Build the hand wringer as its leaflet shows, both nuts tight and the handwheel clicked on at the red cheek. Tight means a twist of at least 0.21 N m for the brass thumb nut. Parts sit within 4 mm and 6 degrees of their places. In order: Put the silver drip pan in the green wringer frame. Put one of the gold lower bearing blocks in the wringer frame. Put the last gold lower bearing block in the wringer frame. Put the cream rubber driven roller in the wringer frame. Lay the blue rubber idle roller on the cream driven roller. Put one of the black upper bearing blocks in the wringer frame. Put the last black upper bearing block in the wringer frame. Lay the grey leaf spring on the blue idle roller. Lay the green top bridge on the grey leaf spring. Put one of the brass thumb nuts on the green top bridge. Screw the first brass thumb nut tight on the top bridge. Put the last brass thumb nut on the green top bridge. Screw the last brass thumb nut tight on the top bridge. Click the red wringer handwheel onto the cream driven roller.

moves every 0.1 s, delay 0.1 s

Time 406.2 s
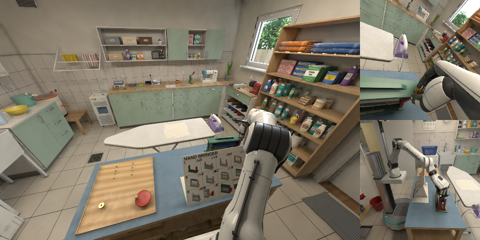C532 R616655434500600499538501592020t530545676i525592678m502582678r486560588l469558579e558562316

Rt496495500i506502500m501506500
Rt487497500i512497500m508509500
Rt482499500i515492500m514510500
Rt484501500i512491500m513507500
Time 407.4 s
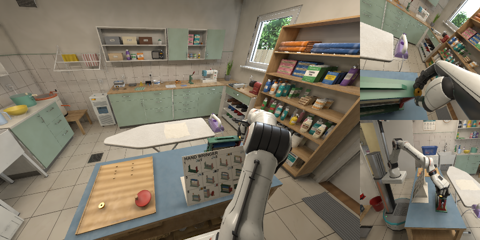C532 R616655434500600499538501592020t515545677i537583678m515591679r486560588l469558579e558562316

Rt510509498i493500499m493490498
Rt510510497i493499498m494490498
Rt508510497i493498498m495490498
Rt506511497i494497498m497491498
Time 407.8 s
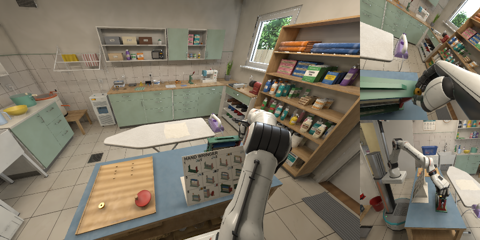C532 R616655434500600499538501592020t525545677i529589678m506585678r486560588l469558579e558562316

Rt504501500i496501500m497496500
Rt503498500i499503500m496500500
Rt503496500i501505500m496502500
Rt499496500i504503500m499504500
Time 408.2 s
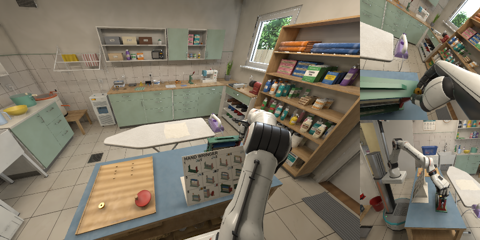C532 R616655434500600499538501592021t530545677i524592678m501582678r486560588l469558579e558562316

Rt491496500i510499500m505508500
Rt484498500i514493500m512510500
Rt482500500i514490500m514509500
Rt489503499i507491499m511503499
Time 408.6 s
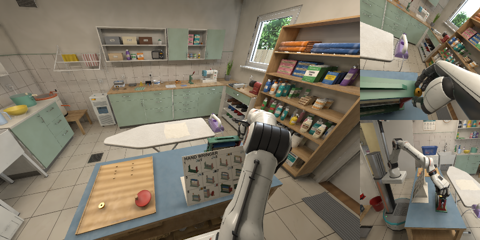C532 R616655434500600499538501592029t519541677i538590678m508592678r486560588l469558579e558562316

Rt496507499i501493499m505497499
Rt502511499i496493499m501493499
Rt504511499i495494499m499493499
Rt506508499i496497500m499493499
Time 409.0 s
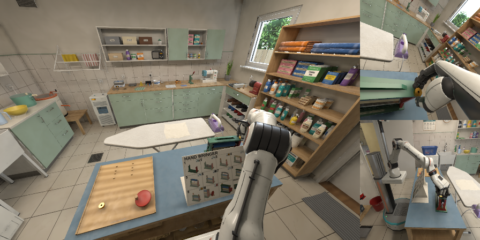C532 R616655434500600499538501592019t512546676i540581677m516592678r486560588l469558579e558562316

Rt506508498i497499499m498493498
Rt508508498i496500499m496493498
Rt509508498i495500499m494492498
Rt510508498i493500499m493491498
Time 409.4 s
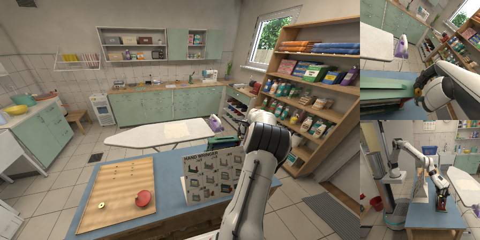C532 R616655434500600499538501592021t516545677i537584678m514591678r486560588l469558579e558562316

Rt510509498i492500499m493490498
Rt509510497i492498498m494489498
Rt507511497i494497498m496490498
Rt505510497i496496498m498491498
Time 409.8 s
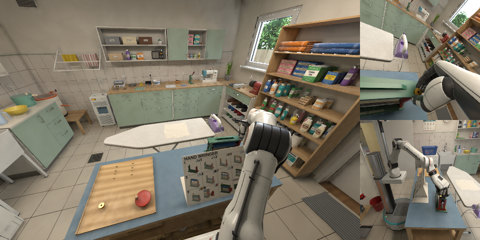C532 R616655434500600499538501592021t525545677i528589678m506585678r486560588l469558579e558562316

Rt503499500i498502500m497499500
Rt503496500i500505500m496501500
Rt501495500i502504500m497503500
Rt494495500i507501500m502507500
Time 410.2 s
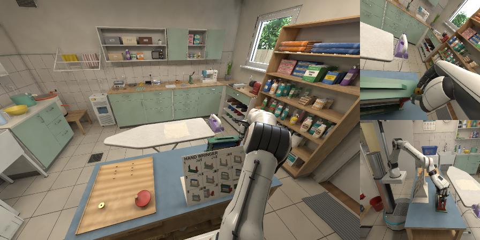C532 R616655434500600499538501592023t531544676i525593677m500583678r486560588l469558579e558562316

Rt486497500i513496500m509510500
Rt482500500i515491500m514510500
Rt486503500i511491500m513506500
Rt494506500i503492500m507500500
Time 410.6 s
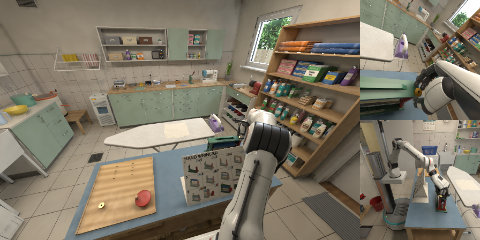C532 R616655434500600499538501592029t515541676i540588678m512594678r486560588l469558579e558562316

Rt500510499i497493499m503494499
Rt503511499i495493499m500492499
Rt505509498i496496499m499493498
Rt506508498i497498499m498493498
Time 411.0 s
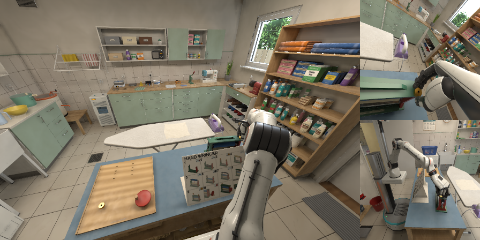C532 R616655434500600499538501592019t512546677i539581678m517592678r486560588l469558579e558562316

Rt507508498i496499499m496493498
Rt508508498i495500499m494492498
Rt510508498i494500499m493491498
Rt510509497i493500498m493490498
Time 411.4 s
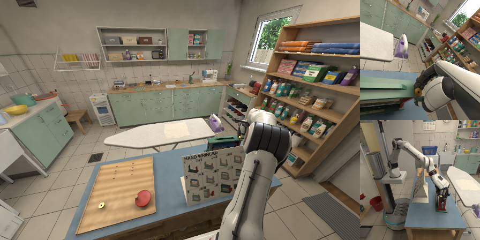C532 R616655434500600499538501592021t517545677i535585678m512590678r486560588l469558579e558562316

Rt510510497i493499498m494490498
R499499498t508510497i493498498m496490498
Rt506510498i495496499m497491498
Rt503500500i497501500m497497500
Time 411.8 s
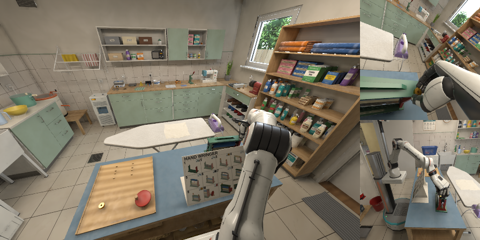C532 R616655434500600499538501592019t528546676i526590677m504583678r486560588l469558579e558562316

Rt503497500i499504500m496500500
Rt502496500i501504500m496502500
Rt497495500i505502500m500505500
Rt489496500i511498500m506509500
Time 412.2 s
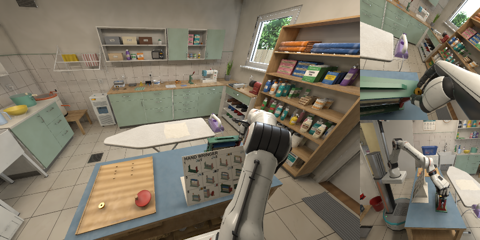C532 R616655434500600499538501592024t531543676i525594678m499583678r486560588l469558579e558562316

Rt483499500i514493500m513510500
Rt483501500i513491500m514508500
Rt490504500i506492500m510502500
R499499499t498508499i500493499m504497499
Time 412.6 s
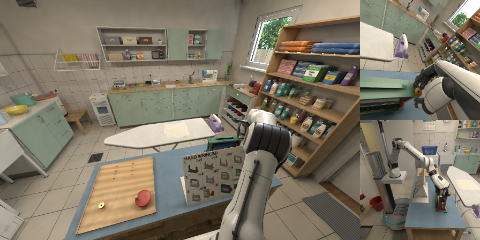C532 R616655434500600499538501592028t512541676i542587678m514594678r486560588l469558579e558562316

Rt503512499i495493499m501493499
Rt506510499m499492499
Ri497497500
Rt507508498i497498499m497493498
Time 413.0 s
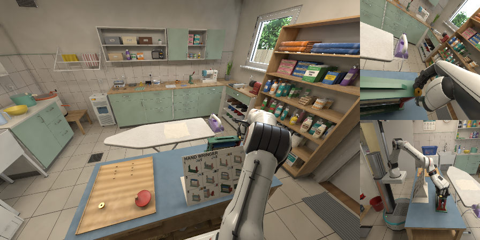C532 R616655434500600499538501592019t513546677i539582678m517591678r486560588l469558579e558562316

Rt508508498i495499499m495493498
Rt510508498i494500499m493492498
Rt510509498i493500499m493490498
Rt510510497i493499498m494490498
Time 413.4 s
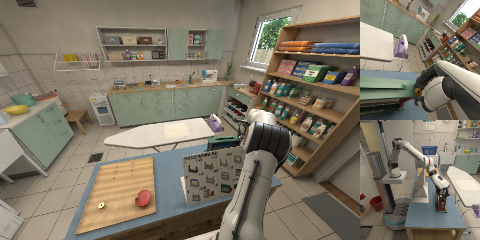C532 R616655434500600499538501592021t519545677i534586678m511589678r486560588l469558579e558562316

Rt509510497i493498498m495490498
Rt507510497i494497498m496490498
Rt505501500i496501500m497496500
Rt503498500i498503500m497499500
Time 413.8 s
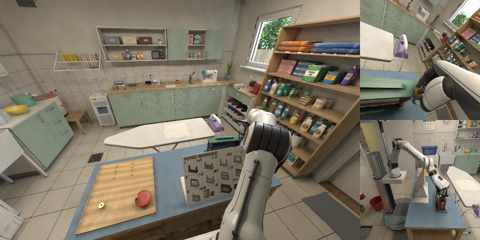C532 R616656434500600499538501592019t529546676i526590678m503582678r486560588l469558579e558562316

Rt503496500i500505500m496502500
Rt500496500i503503500m498503500
Rt493496500i508500500m503507500
Rt485498500i513494500m511510500
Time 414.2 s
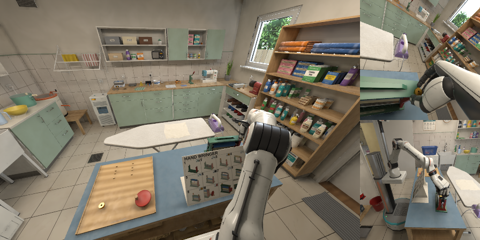C532 R616656434500600499538501592026t531542677i527595678m500584678r486560588l469558579e558562316

Rt482500500i514491500m514509500
Rt487503500i509491500m512505500
Rt495506499i502493499m506499499
Rt501510499i497493499m502494499
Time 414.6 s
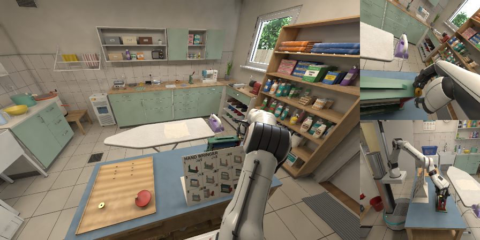C532 R616656434500600499538501592026t512542677i542585678m515594678r486560588l469558579e558562316

Rt504511499i495493499m500492499
Rt505509499i496496500m499493499
Rt506508498i497498499m498493498
Rt507508498i496499499m496493498
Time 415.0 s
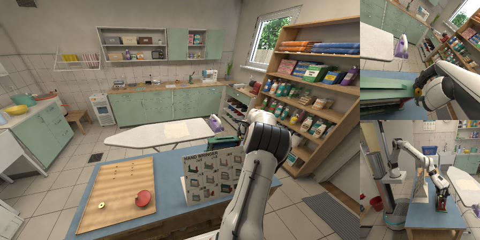C532 R616655434500600499538501592019t513546677i539582678m517591679r486560588l469558579e558562316

Rt509508498i495500499m494492498
Rt510508498i493500499m493491498
Rt510509497i493500498m493490498
Rt509510497i493499498m494489498
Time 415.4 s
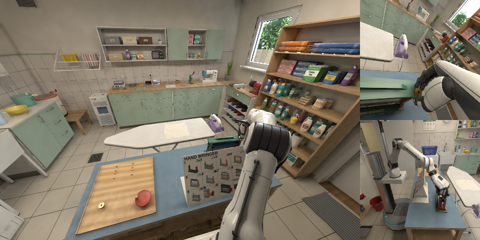C532 R616655434500600499538501592022t520545677i533587678m510589679r486560588l469558579e558562316

Rt508511497i494497498m496490498
Ri495496499m497491498
Rt504500500i497502500m497498500
Rt503496500i499504500m496501500
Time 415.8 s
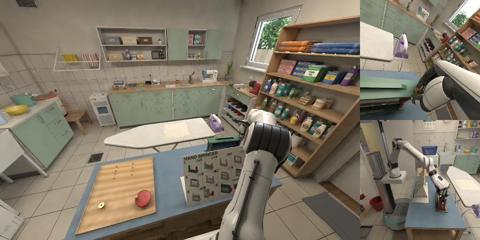C532 R616656434500600499538501592018t529546676i525591678m503582678r486560588l469558579e558562316

Ri501504500m497502500
Rt496495500i506502500m501505500
Rt488497500i512497500m508509500
Rt482499500i515492500m513510500
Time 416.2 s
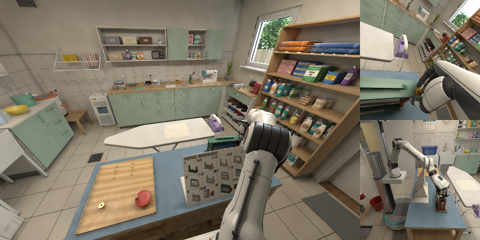C532 R616656434500600499538501592027t529541677i528594678m501586678r486560588l469558579e558562316

Rt484501500i512491500m513508500
Rt491505499i505492499m508501499
Rt499509499i498493499m504496499
Rt503512499i495493499m500492499
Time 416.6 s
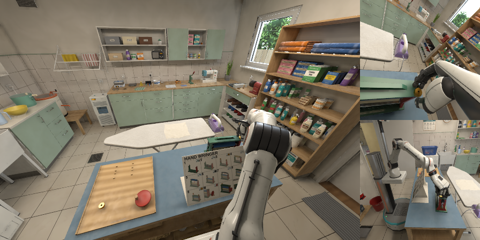C532 R616656434500600499538501592024t511543676i542584677m516594678r486560588l469558579e558562316

Rt506509499m499492499
Ri497498500
Rt507508498i497499499m497493498
Rt508508498i495500499m495492498
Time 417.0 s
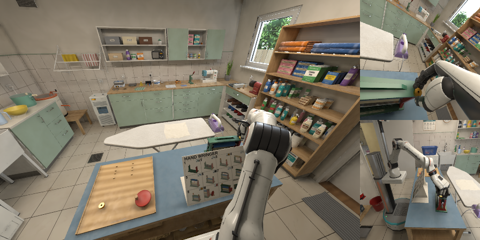C532 R616655434500600499538501592019t513546677i538582678m517591678r486560588l469558579e558562316

Rt510508498i494500499m493491498
Rt510509498i493500499m493490498
Rt510510497i493499498m494490498
Rt508510497i493498498m495490498
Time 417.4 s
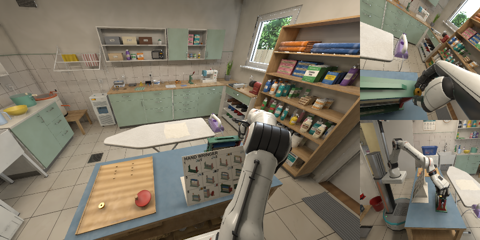C532 R616655434500600499538501592022t521545677i533587678m510588679r486560588l469558579e558562316

Rt507511497i494497498m496490498
Rt504501500i496501500m497496500
Rt503498500i499503500m496500500
Rt503496500i501504500m496502500
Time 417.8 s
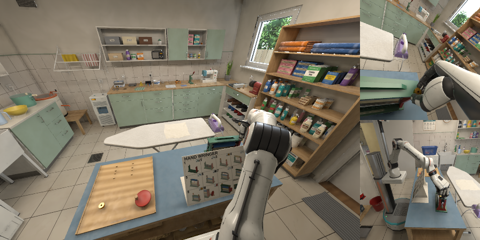C532 R616656434500600499538501592019t530546677i524591678m502582678r486560588l469558579e558562316

Rt499495500i504503500m499504500
Rt491495500i509499500m505508500
Rt483498500i514494500m512510500
Rt482501500i514490500m514509500
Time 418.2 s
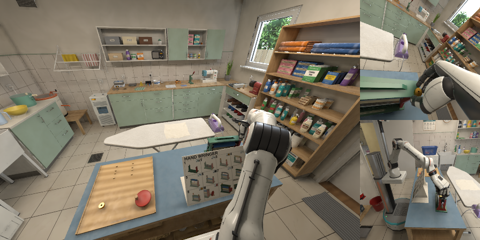C532 R616656434500600499538501592029t525540677i532593678m503588678r486560588l469558579e558562316

Rt489504500i508491500m511504500
Rt497508499i501493499m505498499
Rt502511499i496493499m501493499
Rt504511499i495494499m499492499
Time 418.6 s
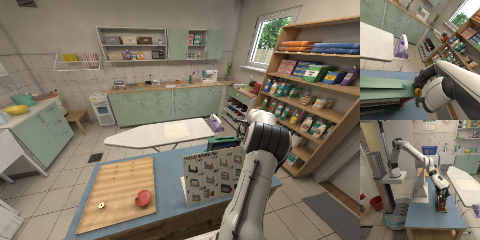C532 R616656434500600499538501592021t512545676i542583677m516593678r486560588l469558579e558562316

Rt505508499i496497500m499493499
Rt506508498i496499499m498493498
Rt508507498i496500499m496493498
Rt509508498i495500499m494492498
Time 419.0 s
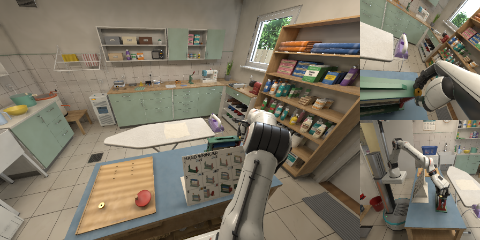C532 R616655434500600499538501592020t514546677i538583678m516591679r486560588l469558579e558562316

Rt510508498i494500499m493491498
Rt510509497i493500498m493490497
Rt509510497i492498498m494489498
Rt507510497i493497498m496490498
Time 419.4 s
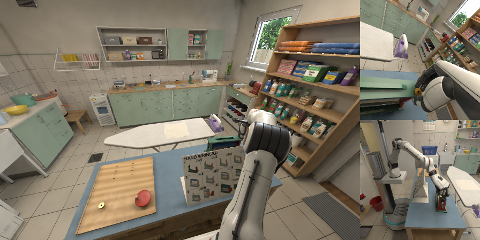C532 R616656434500600499538501592021t524545677i530589678m507586678r486560588l469558579e558562316

Rt505510498m498491499
Rt503499500i498502500m497499500
Rt503496500i500505500m496502500
Rt501495500i502504500m497503500
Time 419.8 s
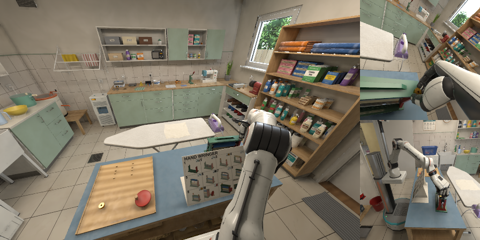C532 R616656434500600499538501592020t530545677i524592678m502582678r486560588l469558579e558562316

R499499499t494495500i507501500m502506500
Rt486497500i513496500m509509500
Rt482500500i515491500m514510500
Rt486503500i511491500m513506500
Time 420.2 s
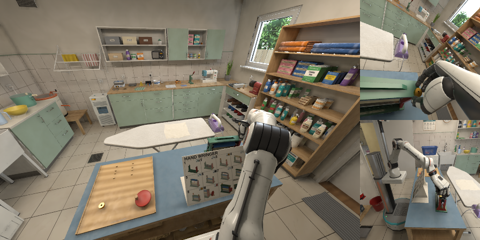C532 R616656434500600499538501592029t521540676i535592678m506590678r486560588l469558579e558562316

Rt494506499i503492499m507500499
Rt500510499i497493499m503495499
Rt503511499i495493499m500492499
Rt505509499i496496500m499493499
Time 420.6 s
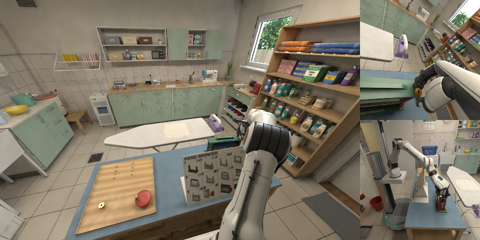C532 R616656434500600499538501592020t512546676i540581677m517592678r486560588l469558579e558562316

Rt506508498i497498499m498493498
Rt507508498i496499499m496493498
Rt508508498i495500499m494492498
Rt510508498i494501499m493491498
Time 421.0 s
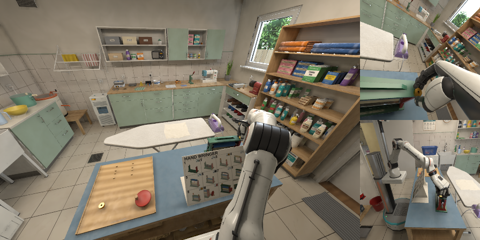C532 R616656434500600499538501592020t515545677i537583678m515590678r486560588l469558579e558562316

Rt510509498i493500499m493490498
R499499498t510510497i493499498m494490498
Rt508511497i493498498m496490498
Rt506511497i495497498m497491498
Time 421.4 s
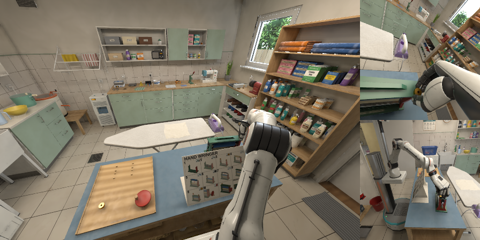C532 R616656434500600499538501592020t526545677i529589678m505585678r486560588l469558579e558562316

Rt503500500i497501500m497497500
Rt503497500i499504500m496500500
Rt502496500i501504500m497502500
Rt498495500i505502500m500505500
